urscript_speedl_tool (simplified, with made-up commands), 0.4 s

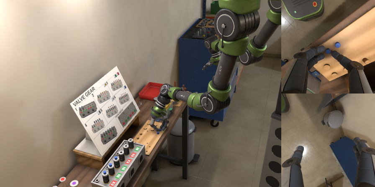R 439 908 1801, -12 96 26, -67 -27 69, 126, tips 0 -75 146, 12 74 147, -12 74 147. L 34 1000 1329, 2 100 0, -92 2 -39, 16, tips 0 17 145, 12 -17 147, -12 -16 147. Base. Camera 1867, -4 50 87, 100 8 0

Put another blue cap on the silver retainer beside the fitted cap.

right: speedl(in_tool([0.000, 0.000, 0.000, 0.00, 0.00, 0.00]), a=5)
right: rq_move(0)
right: set_thumb([0.000, 0.000, 0.000])
right: set_index([0.000, 0.000, 0.000])
right: set_middle([0.000, 0.000, 0.000])
left: speedl(in_tool([0.000, 0.000, 0.000, 0.00, 0.00, 0.00]), a=5)
left: rq_move(242)
left: set_thumb([0.000, -0.010, 0.000])
left: set_index([0.000, 0.016, 0.001])
left: set_middle([0.000, 0.012, -0.001])
set_base([0.000, 0.000, 0.000])
